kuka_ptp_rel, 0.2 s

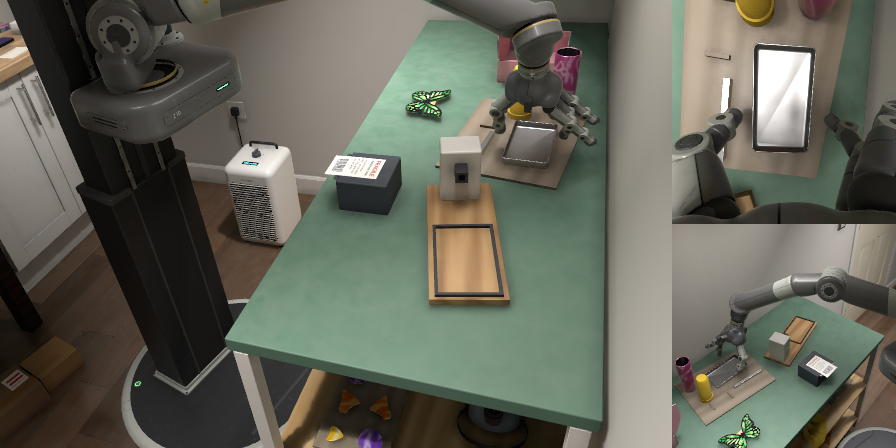R joints -34 74 4 47 -145 -61 -150, 648 528 70, -5 34 -94, 98 19 2, 113, tips 0 -69 176, 30 123 158, 0 67 178, -30 124 157. Torso joints 888. Base. Camera 1007 -662 750, -50 62 -60, 82 56 -10

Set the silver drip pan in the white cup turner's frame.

PTP_REL {A1 -0.08, A2 0.73, A3 -0.06, A4 -0.34, A5 0.03, A6 0.42, A7 -0.30}
GRIP(113.5)
